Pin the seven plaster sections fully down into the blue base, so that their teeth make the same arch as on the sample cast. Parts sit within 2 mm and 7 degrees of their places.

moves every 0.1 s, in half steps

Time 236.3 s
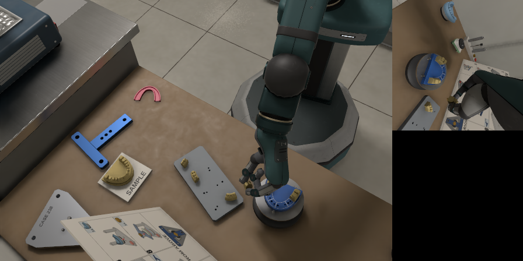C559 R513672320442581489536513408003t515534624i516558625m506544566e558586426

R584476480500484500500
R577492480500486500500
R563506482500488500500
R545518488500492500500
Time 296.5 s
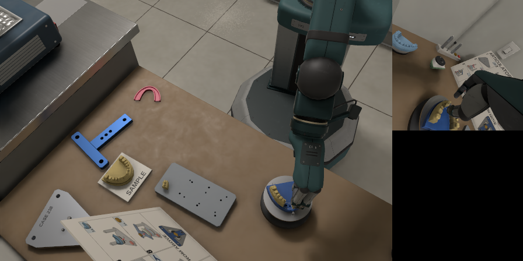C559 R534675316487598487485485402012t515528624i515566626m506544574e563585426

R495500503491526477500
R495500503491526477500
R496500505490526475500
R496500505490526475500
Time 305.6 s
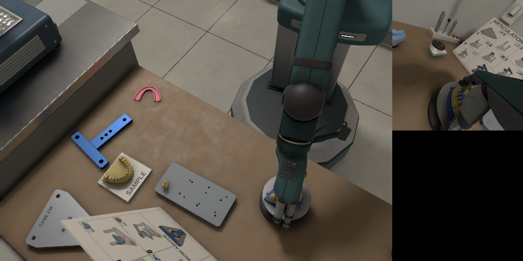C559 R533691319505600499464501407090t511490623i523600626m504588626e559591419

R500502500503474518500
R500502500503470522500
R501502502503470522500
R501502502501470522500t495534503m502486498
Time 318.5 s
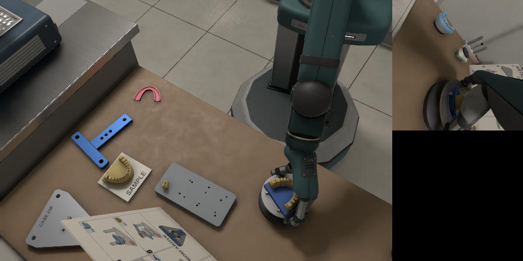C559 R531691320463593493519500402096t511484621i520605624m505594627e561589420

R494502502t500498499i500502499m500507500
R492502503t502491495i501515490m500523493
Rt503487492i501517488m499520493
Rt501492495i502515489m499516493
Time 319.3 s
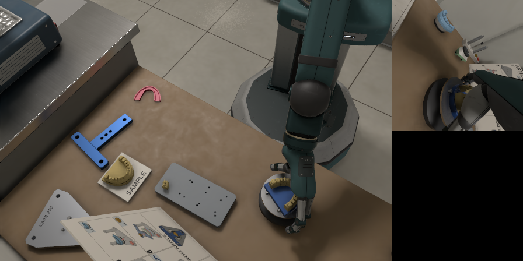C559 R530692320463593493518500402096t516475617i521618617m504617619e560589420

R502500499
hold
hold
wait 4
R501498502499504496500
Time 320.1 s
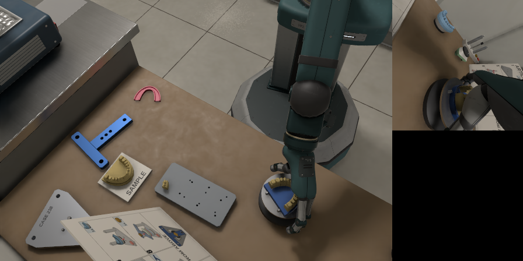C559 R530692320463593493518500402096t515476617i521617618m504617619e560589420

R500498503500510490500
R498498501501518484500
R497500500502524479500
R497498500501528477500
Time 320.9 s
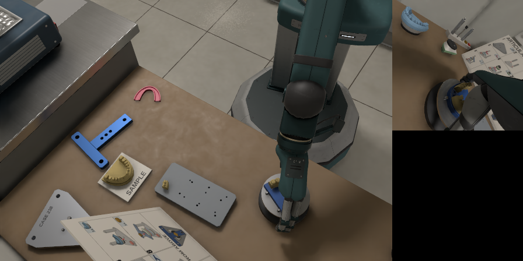C559 R531691321489599501484500401096t515476617i521617618m504617619e559590420

R497500500495530479500
R497500500493530480500
R498500501493528480500
R498498501492530481500
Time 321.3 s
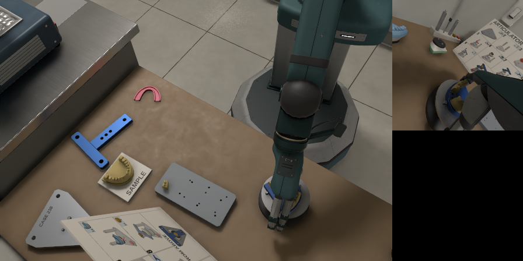C559 R531691321505600498463500407096t515476617i521617618m504617619e559590420

R498500501491530480500
R498502501489528481500
R498502501490526483500
R498500501491520487500
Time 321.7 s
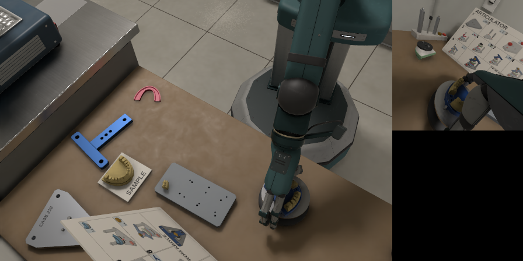C559 R531692321517598488444500417096t515476617i521617618m504617619e558590421

R498500501494514492500
R498500501497506495500
R500500500
R500500500
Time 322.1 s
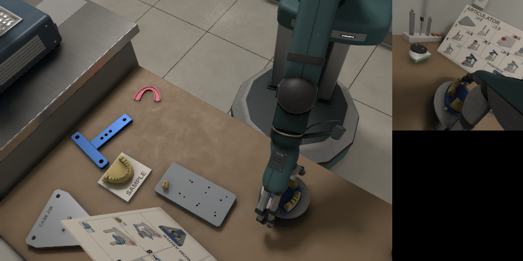C559 R531692321520597484439500421096t515476617i521617618m504617619e558589421

hold
Rt500504502i500494503m500495503
R500500500500500500500t500505502
Ri500495503m500495503
Rt500503501i500497502m500495503
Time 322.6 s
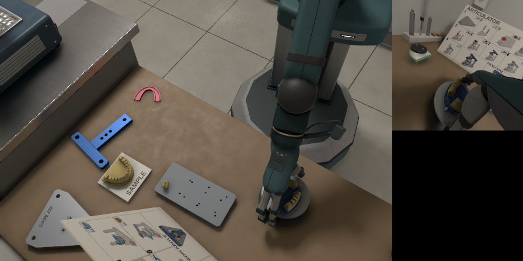C559 R531692321520597484439500421096t515481619i521611621m504612622e558589421

Ri500497502m500495503
Rt500501501i500496503m500495503
Rt500496498i500496502m500495501
Ri500495502m500495501
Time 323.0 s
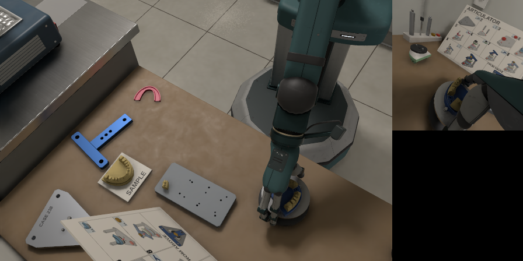C559 R531692321520597484439500421096t515482619i521608623m504606625e558589421

Ri500499500m500495500
Ri500501500m500494500
Rm500495500
Rm500494500
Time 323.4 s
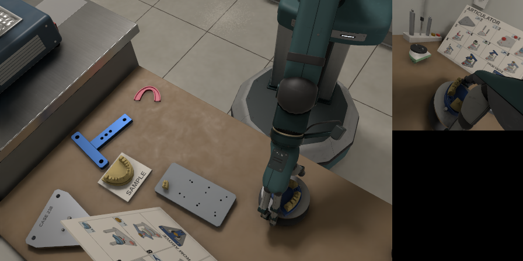C559 R531691321520597484439500421096t515478617i521609623m504599625e558589421

Rm500494500
Rm500495500
Rm500495500
Rm500495500
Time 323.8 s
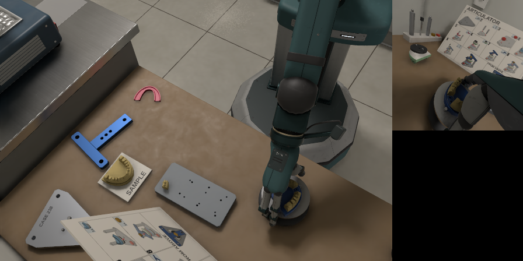C559 R531691321520597484439500421096t515478617i521609623m504592625e558589421

Rm500495500
Rm500495500
Rt500502501i500494502m500499500
Rt500513505i500488504m500496500
Rt501524507i499480505m500492499
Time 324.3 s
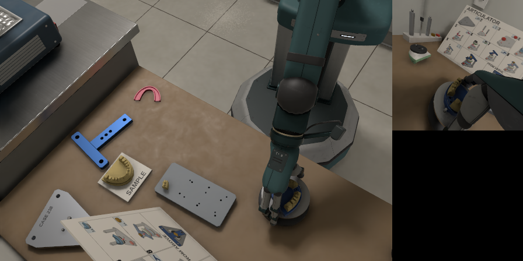C559 R531691320520597484439500421096t515482619i521606624m504589625e558589421

Rt501531506i499476505m500489499
Rt501525503i499477504
Rt500529503i499474504m500487499
hold
R503502508m501486498
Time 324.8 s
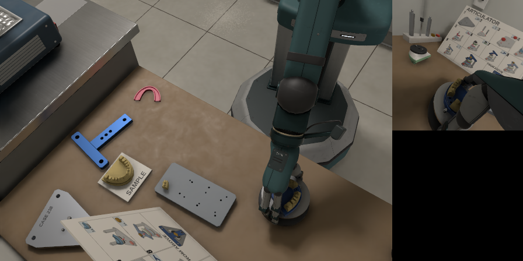C559 R531691320520597484439500421089t515490623i522602625m504586625e558589421

R505504511
R506504513
R508504514
R504504509
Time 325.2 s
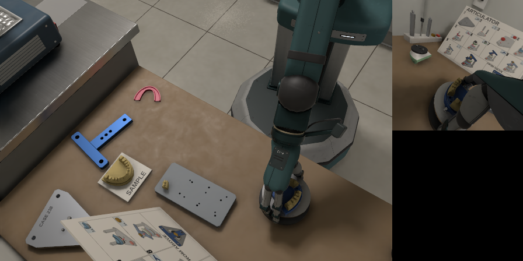C559 R532691321521596484439500421089t516492623i523603625m504588625e559588422

R501504504501498502500
R500504503503494505500
R502504503506488508500
R504504502509480513500t498527502i498474504
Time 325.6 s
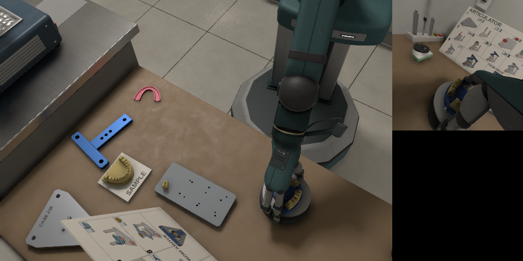C559 R532691322519597486441500419089t517491623i522603625m503588625e559589422

R506504501512474516500
R508504501511470519500t492527502i499473504
R508504501511468519500t490527501
R507504500509474516500t488527501
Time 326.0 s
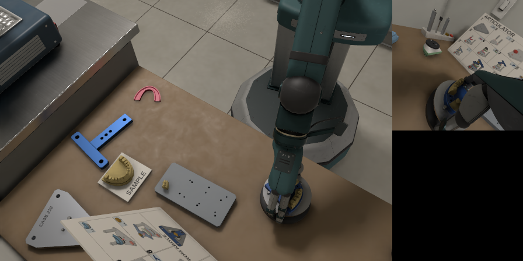C559 R532691322509600496457500410090t521491623i521603625m502587625e559589421

R504504499505482511500
R502504496503488508500t487527501m503486498
R500504490
R496504481
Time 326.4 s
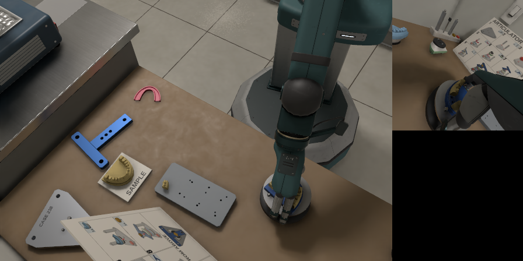C559 R532691322504600499464501407090t517490623i522602625m503586625e559590420

R491504474
R491504474t492530502i498477503
R492504479t502532503i498477503m501489498
hold
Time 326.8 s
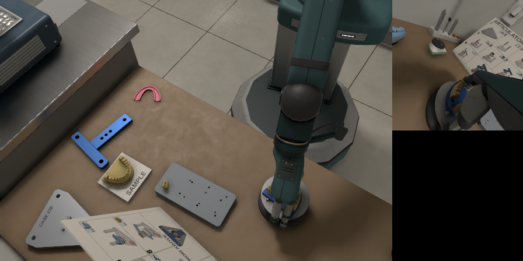C559 R531691319504600500465501407090t511487622i523598626m503585625e558592418

R497504492
R498504494
Rt501532503
hold
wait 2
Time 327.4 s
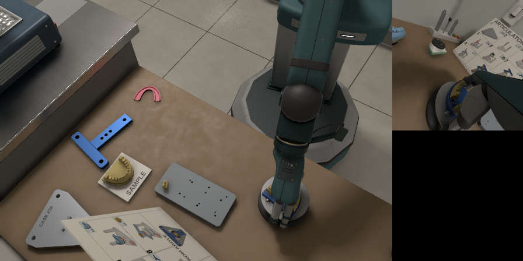C559 R531691319504600500465501406090t513487622i523599626m503585625e558592418

R500502497500500500500
hold
hold
hold
R502500499500500500500
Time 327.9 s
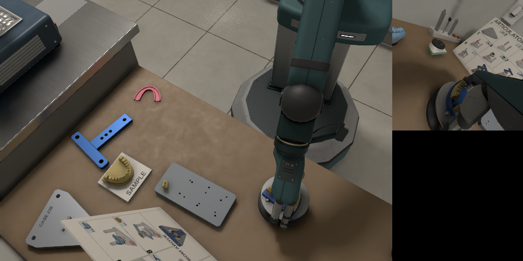C559 R531691319505600500464501407089t512488622i523599626m502585625e558591418

Rt501531503m502488498
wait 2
Rt500527503i498479502m502488498
R498502497500498503500t500512503i499491502m501495500
R494504495498498504500t500499500i500501500m500500501
Rt500498500i500503500m500503500
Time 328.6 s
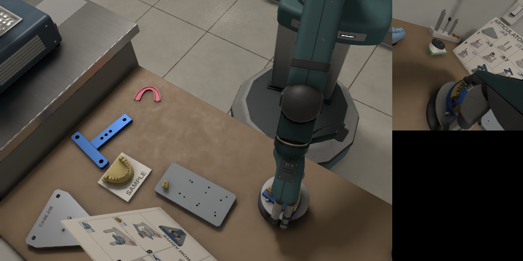C559 R531691318504600500464501407093t512485621i523600626m502586626e558592418

Rt500498500i500504499m500505500
R496502498t501496498i499512494m500520499
Rt502491493i499522485m501527494
Rt504489491i499519488
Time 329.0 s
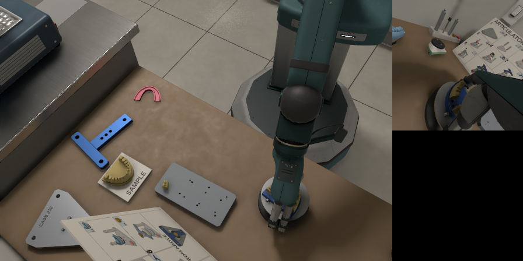C559 R531691318504600499465501406096t513480620i522608623m502599626e558592418

Rt499494495i499509494m502513494
Rt501502501i500497502
Rt502505504i500494504
R502500499t501503502
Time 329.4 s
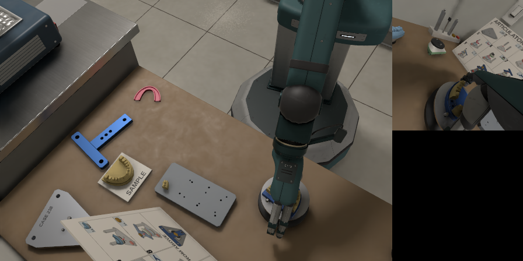C559 R530692318504600499465500406096t515474616i522618617m504617619e558592418

Rt500502501
hold
hold
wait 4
R500490500
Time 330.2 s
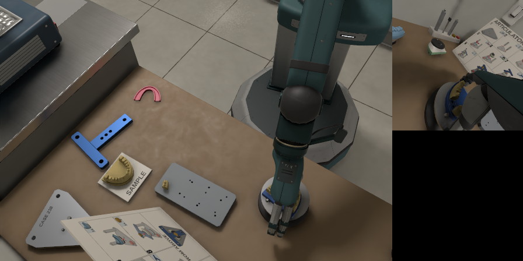C559 R531692318504600499465500406096t515477617i521617618m504617619e558592418

R500476500
R500452500
R500432500
R500434500
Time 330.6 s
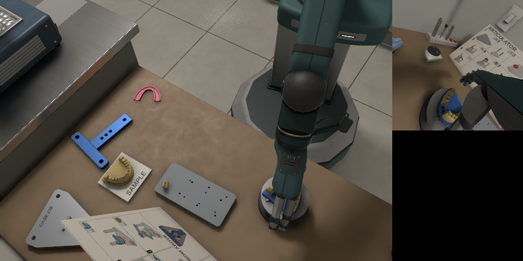C559 R531680318504600499465500406096t515477617i521617618m504617619e559589421

R500452500
R500474500
R500490500
hold
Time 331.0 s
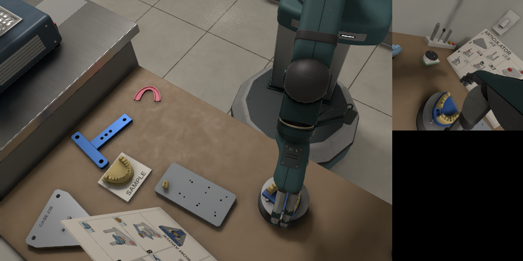C559 R531675318504600499465500406096t515477617i521617618m504617619e560587424

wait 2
Ri499499500m500497501
Rt500503502i497497503m500480501
Rt501507504i496493505m500442487
Rt502511505i495490505m501436469
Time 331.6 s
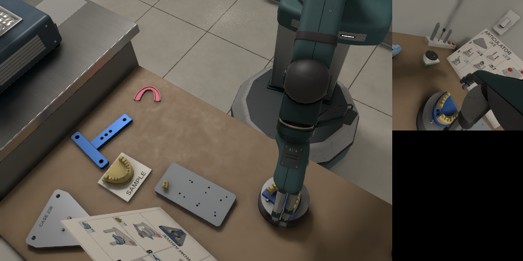C559 R531675318504600499465500406096t515479619i519615620m504591619e560587424

Rt500509504m502453457
Ri498495502m502481472
Rm501495488
Rm501498494
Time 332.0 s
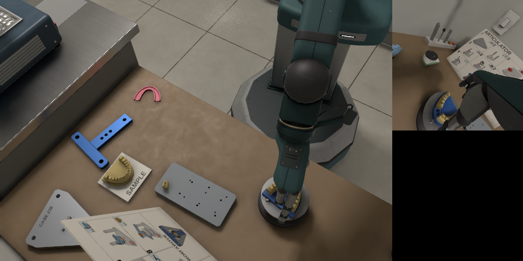C559 R531675318504600499465500406072t515488623i515606624m506544580e560587424

Rm500499495
Rt500499500
Rt500506501i500497501
R492500503497504500500t500517502i500489502
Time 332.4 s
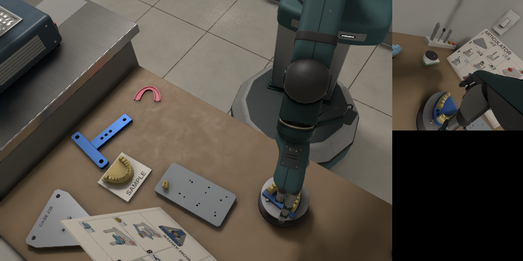C559 R531675318504600499465500406070t515489623i515605624m506543575e560587424

R480502507496510498500t500516501i500489501
R463504514495518493500t500512500i500487500
R447506518492528489500t500510500i500490500
R436508524489532488500t500514500i500488500
